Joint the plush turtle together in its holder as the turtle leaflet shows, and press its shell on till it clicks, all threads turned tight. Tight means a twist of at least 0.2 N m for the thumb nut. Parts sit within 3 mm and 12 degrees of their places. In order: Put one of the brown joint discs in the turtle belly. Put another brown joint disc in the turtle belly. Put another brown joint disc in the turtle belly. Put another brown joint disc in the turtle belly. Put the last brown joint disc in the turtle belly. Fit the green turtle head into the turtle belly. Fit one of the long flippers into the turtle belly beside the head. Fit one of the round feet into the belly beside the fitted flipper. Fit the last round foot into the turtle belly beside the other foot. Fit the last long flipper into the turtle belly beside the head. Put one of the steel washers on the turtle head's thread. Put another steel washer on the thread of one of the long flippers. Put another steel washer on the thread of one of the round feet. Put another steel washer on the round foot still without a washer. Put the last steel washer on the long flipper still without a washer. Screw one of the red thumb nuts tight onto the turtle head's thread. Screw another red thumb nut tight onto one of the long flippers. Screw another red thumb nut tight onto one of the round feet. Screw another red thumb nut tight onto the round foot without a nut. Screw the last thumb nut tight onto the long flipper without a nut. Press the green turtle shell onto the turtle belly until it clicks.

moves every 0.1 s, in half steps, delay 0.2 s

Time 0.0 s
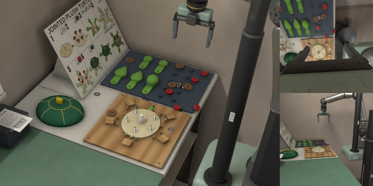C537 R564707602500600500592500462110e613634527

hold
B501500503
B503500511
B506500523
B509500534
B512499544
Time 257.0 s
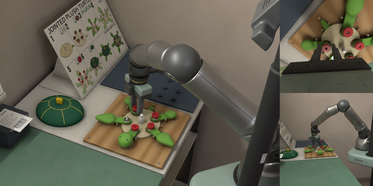C537 R520768580500600500569500428033e547662507

R500500500500390500500
R500498500500390500500
R500498500500392500500e524482526
R500500500500392500500
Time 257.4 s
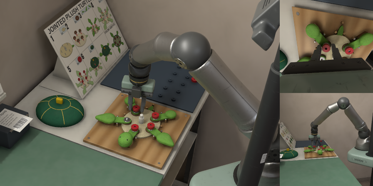C537 R520768580500600500600500503033e553657513

R500502500500392500500
R500500500500392500500
R500500500500392500500
R500498500500392500500e521492522
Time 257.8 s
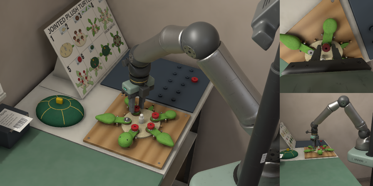C537 R520768580500600500556500583033e559654520

R500500500500390500500
R499500498500390500500
R501500502500392500500
R500500500500392500500
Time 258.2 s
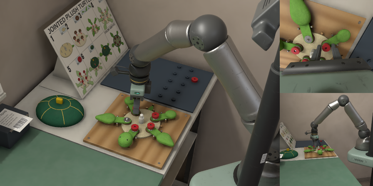C537 R520768580500600500476500597033e564652525

R500500500500392500500e518496521
R500498500500392500500
R497500499500390500500
R500500500500390500500
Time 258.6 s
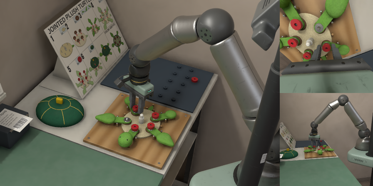C537 R520768579500600500412500548033e569651531

R500500500500392500500
R500500500500392500500e518498521
R500500500500398500500
R500500500498438501500
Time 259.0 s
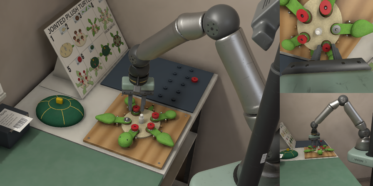C537 R520768580500600500406500467033e573650536

R502500499498480501500
hold
R500500500500500500467
hold
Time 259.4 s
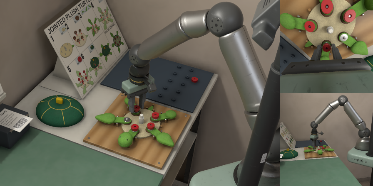C537 R520768579500600500419500441033e575650539

hold
hold
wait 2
R500502500500548500500
R500502500500594500500
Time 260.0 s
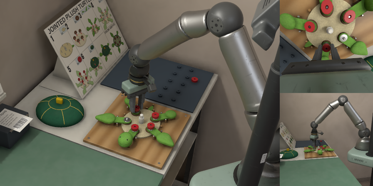C537 R520768579500600500416500446026e575650539

R500502500502608499500e477500470
R500502500502608499500
R500502500500610500500
R501502502500610500500
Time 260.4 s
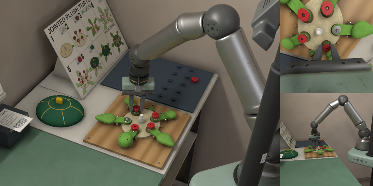C537 R520768579500600500401500514026e571650533

R500502500500608500500e475504471
R500502500500608500500
R502502499500610500500
R502502499500610500500
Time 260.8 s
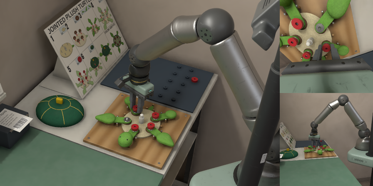C537 R520768580500600500444500583026e566651528

R502502499499608498500e473510471
R502502499499608498500
R502500499500608500500
R502500499500608500500
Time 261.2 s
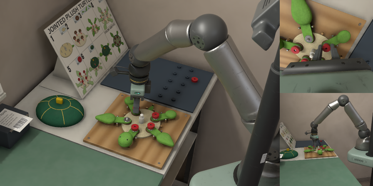C537 R520768580500600500525500597026e561653522

R502502499499610498500e470516468
R502502499499610498500
R501500497500608500500
R501500497500608500500e472520469
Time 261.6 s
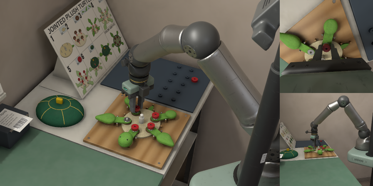C537 R520768580500600500589500546026e555656516

R502502499500610500500
R500500500500610500500
R500500500500608500500e470526470
R500500500500608500500
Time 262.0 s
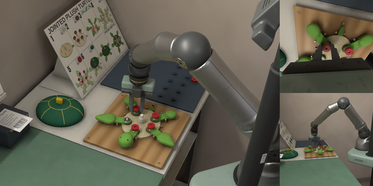C537 R520768580500600500594500465026e549660509

R500500500500608500500
R500500500500610500500e471532472
R500500500500610500500
R500500500500600500510
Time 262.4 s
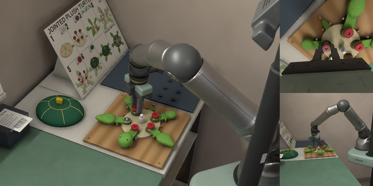C537 R520768580500600500537500407026e543667503

R500500500500562500507
R500500500500522500500
hold
R500502500500492500500
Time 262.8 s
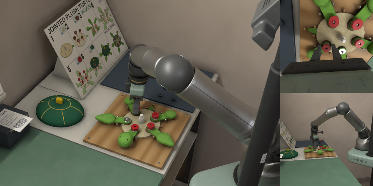C537 R520768580500600500489500401033e540671500

R500502500500452500500e508490506
R500500500500412500500
R500500500500394500500
R500498500500392500500e526470525
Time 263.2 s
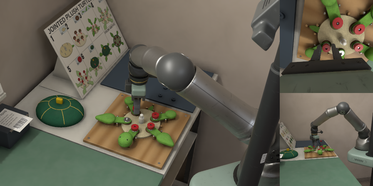C537 R520768579500600500534500406033e542668502

R500498500500390500500
R500500500500390500500
R503500501500392500500
R500500500500392500500e524478526
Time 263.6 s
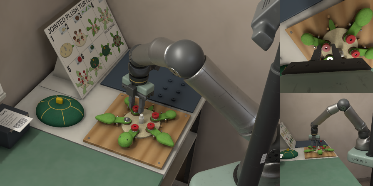C537 R520768580500600500593500462033e548661508

R500500500500392500500
R500500500500390500500
R500500500499390498500
R500500500500392500500e524488526
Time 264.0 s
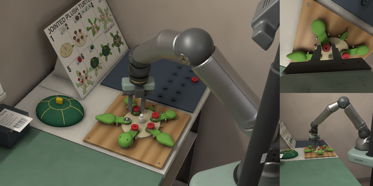C537 R520768580500600500594500534033e554656515

R500500500500392500500
R500500500500392500500
R500498500500392500500
R500500500500390500500e521490524
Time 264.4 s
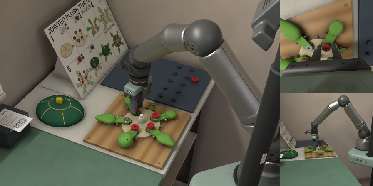C537 R520768580500600500528500596033e560653521

R499500498500390500500
R499500498500392500500
R502500499500392500500
R500500500500392500500e519496523
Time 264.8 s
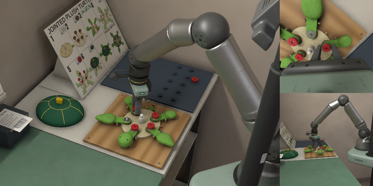C537 R520768579500600500457500590033e565651527

R500500500500392500500
R500500500500392500500
R501500502500390500500
R500500500500390500500
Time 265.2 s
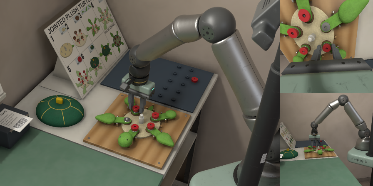C537 R520768580500600500402500518033e570650532

R500500500500392500500e518500521
R500500500500400500500
R499500498500438500500
R500500500500480500500
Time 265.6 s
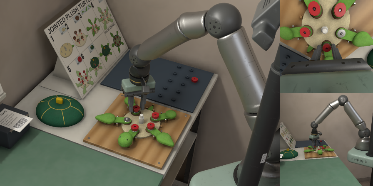C537 R520768579500600500414500450033e574650538

hold
R500500500500500500467
hold
hold
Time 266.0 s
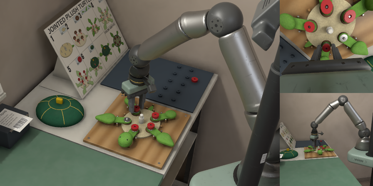C537 R520768579500600500419500442026e575650538

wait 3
R500500500500546500500
R500500500500594500500
R500500500500608500500e476500473
R500500500500608500500
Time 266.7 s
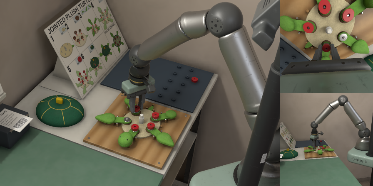C537 R520768580500600500404500473026e573650536

R500500500500608500500
R500500500500608500500
R500500500500610500500e477504472
R502500499500610500500
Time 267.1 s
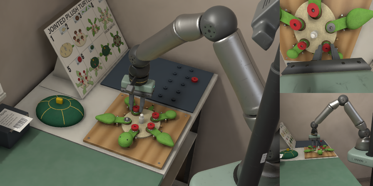C537 R520768579500600500410500544026e568650531

R502500499500608500500
R502500499500608500500
R502500499500610500500e475508471
R502500499500610500500
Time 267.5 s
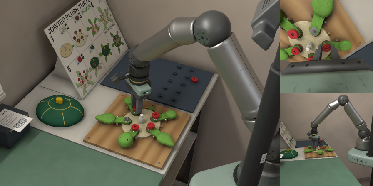C537 R520768579500600500473500596026e564652525

R502500499500608500500
R503500501500608500500
R502500499500608500500e472516468
R502500499500610500500
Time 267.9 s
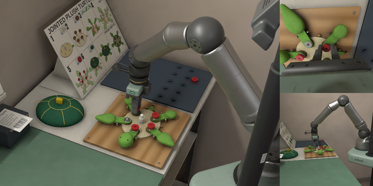C537 R520768579500600500562500579026e558654519

R502500499499610498500
R503500501500608500500
R502500499500608500500
R500500500499610498500e467526467
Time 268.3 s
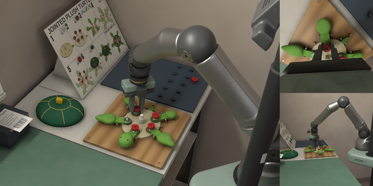C537 R520768579499600500600501507026e552658513

R500500500499610498500
R500500500502608499500
R502500499502608499500e472530469
R500500500500610500500
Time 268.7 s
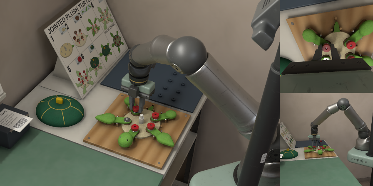C537 R520768579500600500572500430026e546663506

R500500500500608500500
R500500500500600500510e474534475
R500500500500562500507
R500500500500522500500
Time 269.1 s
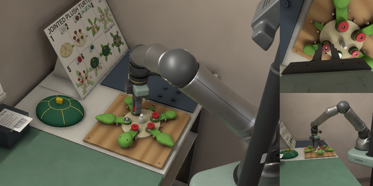C537 R520768579500600500508500400026e540670500

hold
R500500500500492500500
R500500500500452500500
R500500500499412498500
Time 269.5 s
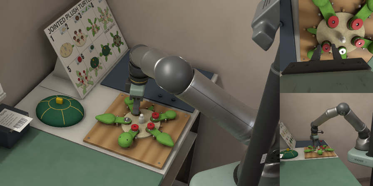C537 R520768579500600500490500401033e540671500

R500500500500394500500e523470524
R500500500500390500500
R500500500500390500500
R501500502500392500500
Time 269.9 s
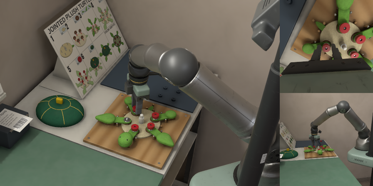C537 R520768579500600500553500415033e545665505

R501498502500392500500e526476525
R500498500500392500500
R499500498500392500500
R500500500500392500500
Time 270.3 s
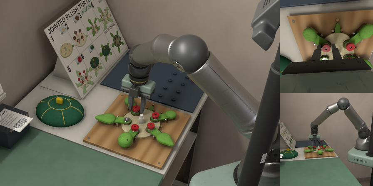C537 R520768580500600500598500482033e551659511

R500500500499390498500e524486526
R500500500499390498500
R500500500500392500500
R500500500498392501500e524486527
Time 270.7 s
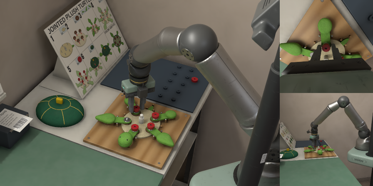C537 R520768579500600500572500569033e557655517

R500500500498392501500
R500500500500392500500
R500498500500390500500
R499500498500390500500e521492522
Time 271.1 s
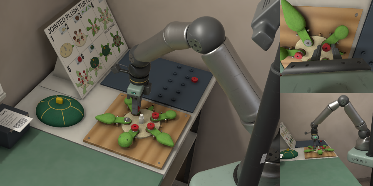C537 R520768580500600500497500600033e563652524

R500500500500392500500
R500500500500392500500
R501500502500392500500
R500500500500392500500e518498521
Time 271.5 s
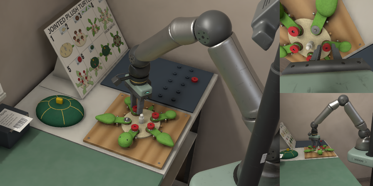C537 R520768579500600500424500565033e567651530

R500500500500392500500
R500500500498390501500
R500500500498392501500
R500500500500400500500e517500519
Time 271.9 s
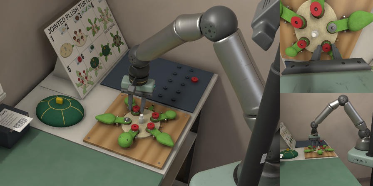C537 R520768579500600500400500497033e572650535

R500500500500438500500
R500500500500478500500
hold
R499500498500500500467
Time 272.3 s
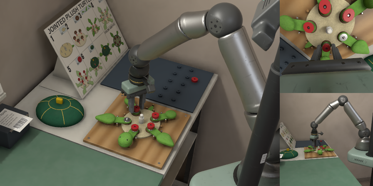C537 R520768580500600500419500442033e575650538

hold
hold
hold
hold
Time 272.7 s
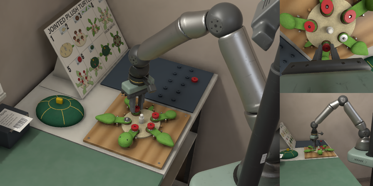C537 R520768579500600500419500441025e575650538

hold
R500500500500548500500
R500500500500594500500
R500500500500608500500
R500500500500608500500e477500470
R500500500500610500500
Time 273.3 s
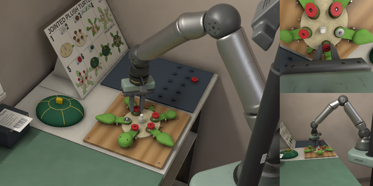C537 R520768579500600500400500494024e572650535

R500500500502610499500
R501500502502608499500
R501500502500608500500
R503500501500610500500e475506471
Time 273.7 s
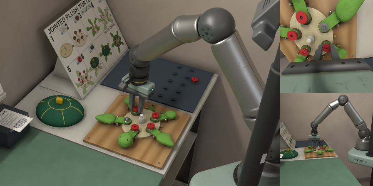C537 R520768579500600500428500570024e567651529

R502500499500610500500
R502500499500608500500
R502500499499608498500
R502500499499610498500e472512469
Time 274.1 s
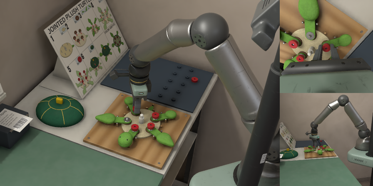C537 R520768579499600500504500600024e562652523

R502500499500610500500
R502500499500608500500
R502500499499608498500
R502500499499608498500e470520468
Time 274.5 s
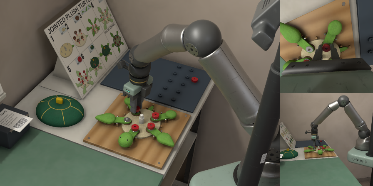C537 R520768579499600500577501564024e557655517

R502500499500610500500
R500500500500610500500
R501500502500608500500e470526470
R500500500500608500500
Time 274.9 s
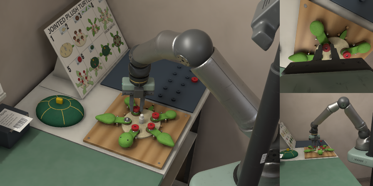C537 R520768579500600500597500475024e551659511

R500500500500608500500
R502500499500610500500
R500500500500610500500e469532471
R500500500499608498500
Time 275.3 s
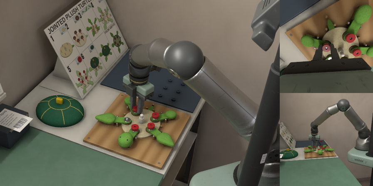C537 R520768579499600500556500417024e545665505

R500500500499600498510
R500500500502562499509
R500500500502522499500
hold
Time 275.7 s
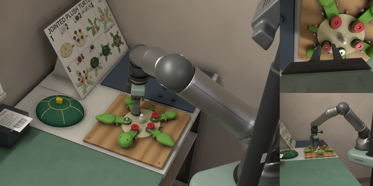C537 R520768579500600500491500400033e540671500

R502500499500492500500
R500500500500452500500e510490509
R500500500500412500500
R500500500500394500500
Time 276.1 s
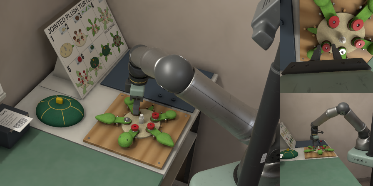C537 R520768580500600500514500401033e540670501

R500498500499392498500e524470527
R500500500499390498500
R500500500498390501500e526474527
R501500502498392501500
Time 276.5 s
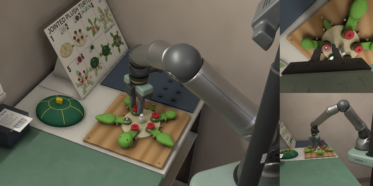C537 R520768579500600500576500436033e546663506

R500500500500392500500
R500498500500392500500
R500500500500390500500e524480527
R500500500500390500500
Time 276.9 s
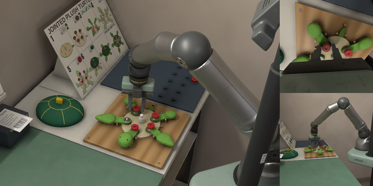C537 R520768580500600500599500513033e553658513

R499500498500392500500
R500500500500392500500
R500500500500392500500e521490524
R500498500500392500500
